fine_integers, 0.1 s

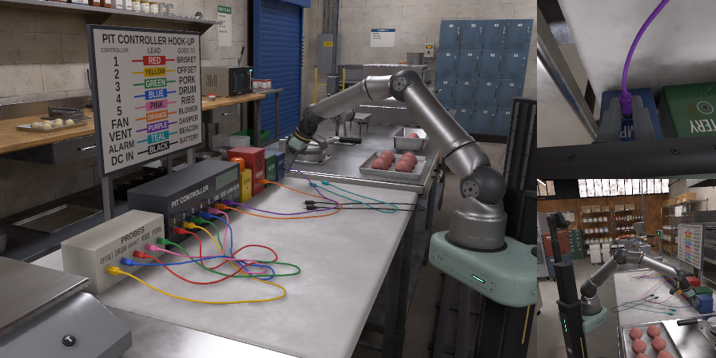R 321 -654 55, 30 -31 -90, 73 69 0, 12. Camera 1083 931 478, -38 -89 -26, -92 39 1
32054,-65379,5492,10780,24993,-2378,1177

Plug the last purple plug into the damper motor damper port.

32525,-65794,5490,10752,24959,-2395,0
